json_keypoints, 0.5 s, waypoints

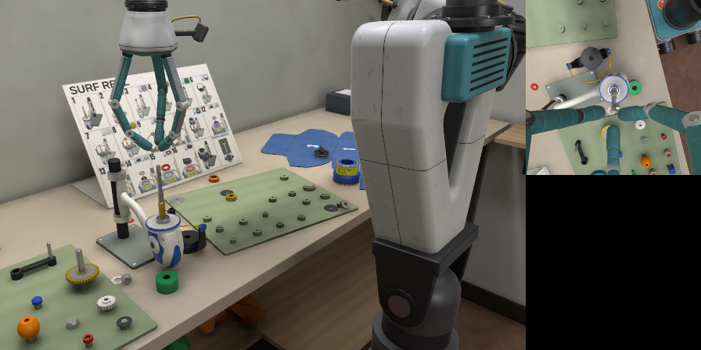R 401 154 238, 1 1 -100, -66 75 0, 15, tips 0 -17 196, 11 6 196, -11 6 196. Camera -204 550 486, 63 -67 -39, -73 -69 1
{"arm": {"points": [399.4, 152.5, 358.2, 412.6, 140.9, 238.2, 389.4, 167.5, 238.3], "thumb": [0.0, -17.3, 196.4], "index": [11.0, 6.4, 195.7], "middle": [-10.7, 6.1, 195.7]}}

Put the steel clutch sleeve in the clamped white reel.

{"arm": {"points": [398.9, 154.8, 359.4, 427.0, 148.5, 239.6, 376.6, 171.7, 239.5], "thumb": [0.0, -24.3, 199.4], "index": [21.0, 12.4, 199.7], "middle": [-20.7, 12.1, 199.7]}}
